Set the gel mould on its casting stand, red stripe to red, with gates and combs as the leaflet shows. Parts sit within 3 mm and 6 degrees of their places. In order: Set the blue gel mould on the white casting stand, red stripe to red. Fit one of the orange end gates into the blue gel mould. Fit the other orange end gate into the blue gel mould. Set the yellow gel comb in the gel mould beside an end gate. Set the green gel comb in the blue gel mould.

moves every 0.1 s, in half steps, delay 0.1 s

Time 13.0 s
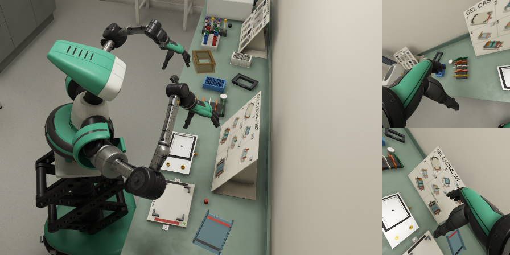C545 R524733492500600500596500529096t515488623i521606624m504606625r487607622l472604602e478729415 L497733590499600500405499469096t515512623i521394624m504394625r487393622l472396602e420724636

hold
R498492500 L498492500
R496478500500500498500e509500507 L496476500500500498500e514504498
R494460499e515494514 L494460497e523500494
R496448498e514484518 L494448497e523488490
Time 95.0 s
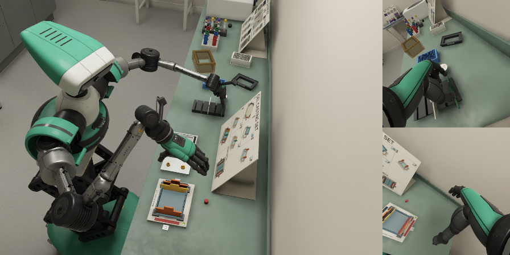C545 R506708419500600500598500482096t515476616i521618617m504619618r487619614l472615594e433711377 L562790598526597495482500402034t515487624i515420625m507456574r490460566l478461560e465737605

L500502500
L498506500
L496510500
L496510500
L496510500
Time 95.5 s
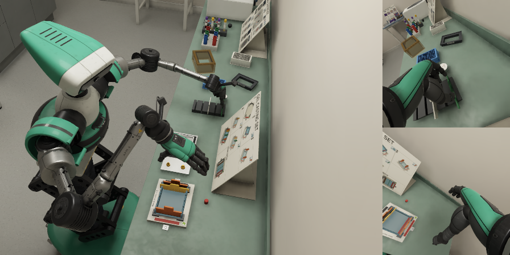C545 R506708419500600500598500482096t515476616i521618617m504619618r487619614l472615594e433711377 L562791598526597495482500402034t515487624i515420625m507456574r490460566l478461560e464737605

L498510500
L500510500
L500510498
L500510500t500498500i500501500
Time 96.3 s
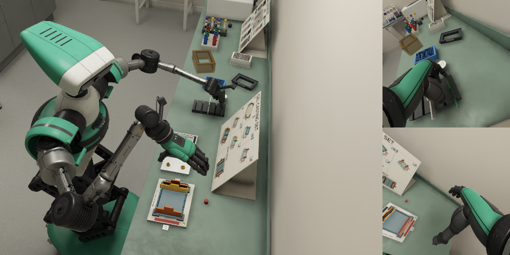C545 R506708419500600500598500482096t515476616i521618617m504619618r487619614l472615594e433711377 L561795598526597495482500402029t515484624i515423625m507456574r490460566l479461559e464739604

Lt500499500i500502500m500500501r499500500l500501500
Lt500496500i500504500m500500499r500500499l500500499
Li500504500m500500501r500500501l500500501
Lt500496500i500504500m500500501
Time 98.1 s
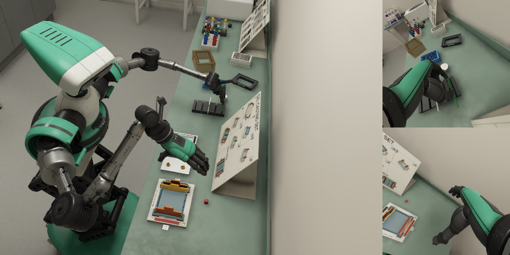C545 R506708419500600500598500482096t515476616i521618617m504619618r487619614l472615594e433711377 L560782593526597495482500402021t515479624i515429625m506457569r490459561l479460555e465736605

L472454421500518500500e502488502
L463480410500526502500
L458494405500530502500
L458496405500532500500
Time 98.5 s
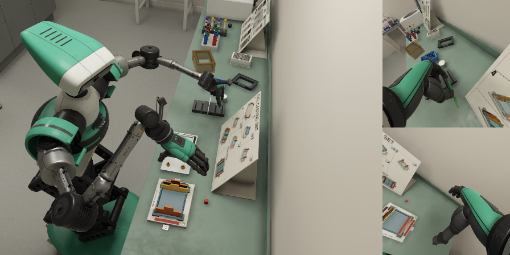C545 R506708419500600500598500482096t515476616i521618617m504619618r487619614l472615594e433712377 L554773575525597492468500405021t515479624i515429625m506457568r490459561l479460555e465733605

L458498405500532500500
L456498405500532500500
L456498405498532502500e509502491
L458498405498532502500e513500487
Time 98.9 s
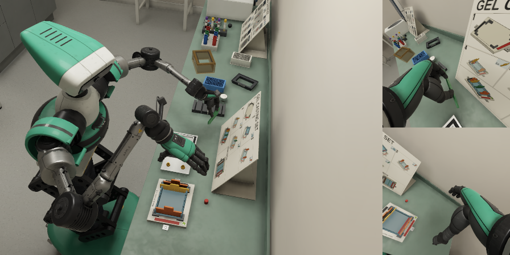C545 R506708419500600500598500482096t515476616i521618617m504619618r487619614l472615594e433712377 L544773554522597487446501416021t515479624i515429625m506457568r490459561l479460555e466735604

L458498405500532500500
L458498405500532500500
L458498405500532502500
L460496405500532500500
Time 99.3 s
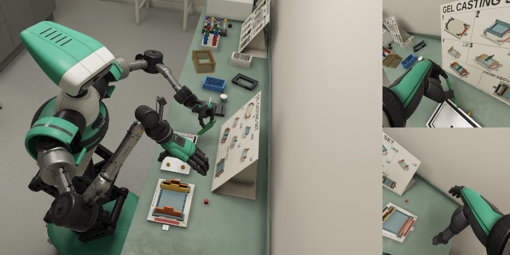C545 R506708419500600500598500482096t515476616i521618617m504619618r487619614l472615594e433711377 L535773533518597482428500431021t515479624i515429625m506457568r490459561l479460555e469736600

L460496405498532500500e526506467
L458496405498532500500
L458496405500532500500
L458498405500532500500
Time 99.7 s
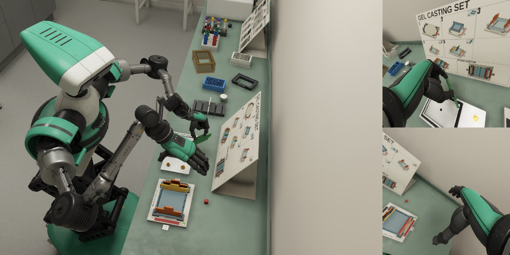C545 R506708419500600500598500482096t515476616i521618617m504619618r487619614l472615594e433711377 L526772512513597478413500450021t515479624i515429625m506457568r490459561l479460555e475739593

L458498405498532500500e528508449
L458498403498532500500e528504447
L458496405500532500500e526504440
L458498405500532500500e523504438
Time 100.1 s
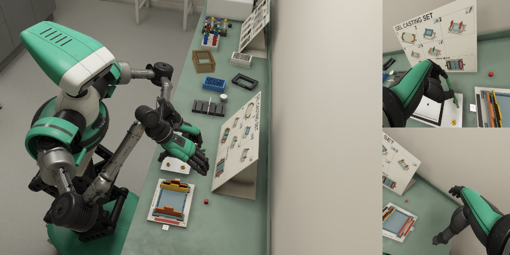C545 R506708419500600500598500482096t515476616i521618617m504619618r487619614l472615594e433712377 L517772491507597475404500472021t515479624i515429625m506457568r490459561l479460555e481741581

L458496405498532500500
L458496405498532500500
L460498405500532500500
L460500405500532500500e513498431
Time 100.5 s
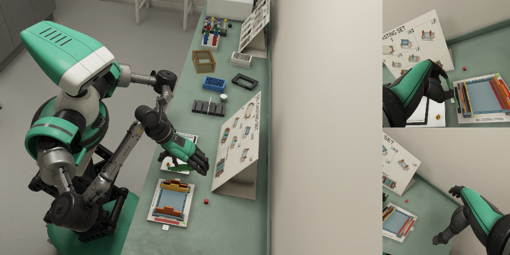C545 R506708419500600500598500482096t515476616i521618617m504619618r487619614l472615594e433711377 L508771470501597474400500496021t515479624i515429625m506457568r490459561l479460555e486742567

L461508409500530500500e509498437
L464520420498526500500e502506444
L476540445498516500500
L487558472498506500500
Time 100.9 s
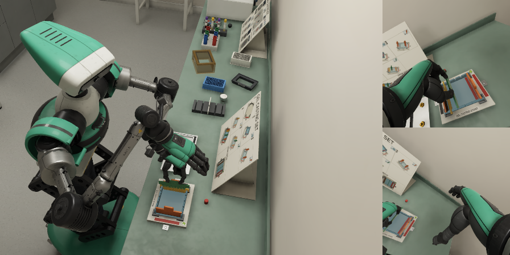C545 R506708419500600500598500482096t515476616i521618617m504619618r487619614l472615594e433711377 L501775451496597475401500516021t515479624i515429625m506457568r490459561l479460555e488742553

L495556491498502500500
L498542498
L500522500
hold
